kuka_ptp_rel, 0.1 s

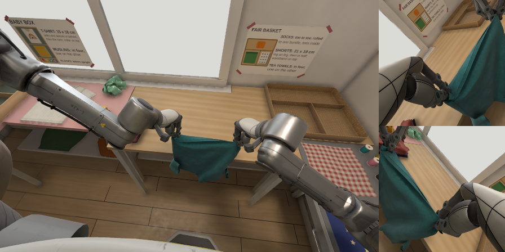R joints 23 38 -44 138 23 -89 42, 495 -122 1069, 0 0 -100, 89 45 0, 0, tips 18 45 134, 27 55 136, 6 53 136, -11 51 132. L joints 83 62 -119 137 11 -53 102, 495 130 1068, 0 0 -100, -89 45 0, 0, tips 19 -54 132, 29 -61 138, 4 -46 131, -11 -50 131. Torso joints 911. Base. Head 9 52. Camera 130 12 1603, 61 9 -79, 15 -99 0

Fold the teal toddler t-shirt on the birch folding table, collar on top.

R: PTP_REL {A1 -0.45, A2 -0.11, A3 -0.34, A4 -0.54, A5 -0.62, A6 0.74, A7 -0.21}
L: PTP_REL {A1 -0.69, A2 -0.32, A3 -0.08, A4 -0.57, A5 -0.74, A6 0.07, A7 0.24}
SET_torso({t1 0.8})
